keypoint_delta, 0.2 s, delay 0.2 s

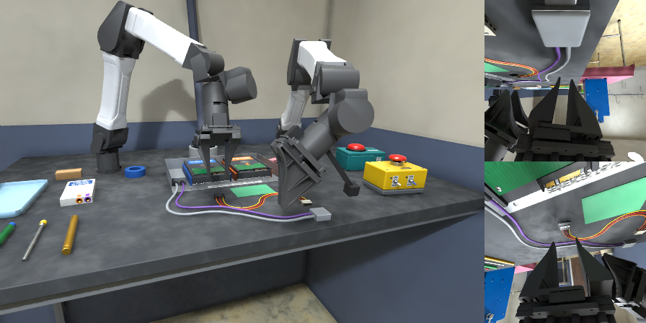R -54 198 605, 10 89 -44, 97 1 22, 36. L 85 212 478, -70 69 -19, 11 -15 -98, 18. Camera 254, 0 27 96, 100 -2 0

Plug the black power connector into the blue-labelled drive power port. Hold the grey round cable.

R504525487492502504501502501 L504517503498496497497496497
